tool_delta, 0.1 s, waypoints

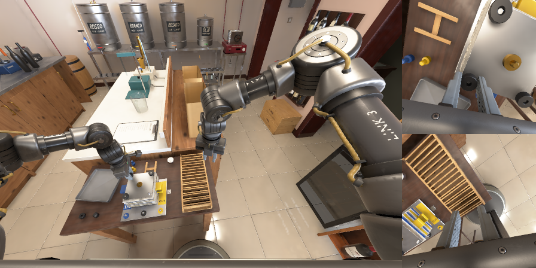R 37 495 334, 0 100 0, 97 0 -26, 30. L -365 644 331, 0 100 0, 28 0 -96, 26. Base. Head 0 46. Camera 1616, 0 72 70, 100 0 0

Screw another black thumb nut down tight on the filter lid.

R500499500500500501500 L500500502500500567474 B500500500 E496500
